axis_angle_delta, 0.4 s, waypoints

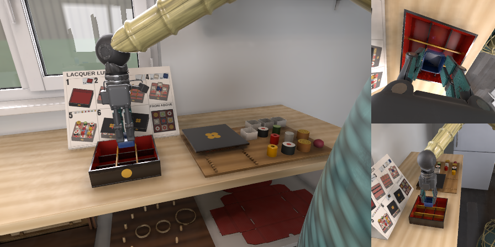R 621 355 111, -1 -1 -100, -99 -14 1, 49. Base. Camera 29 233 356, 93 -10 -36, -11 -99 -3

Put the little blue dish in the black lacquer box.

position: -0.2 0.5 -0.6; rotation: 0.98 -0.19 0.05 0.4; gripper: 4.5
base: 0.0 0.0 0.0
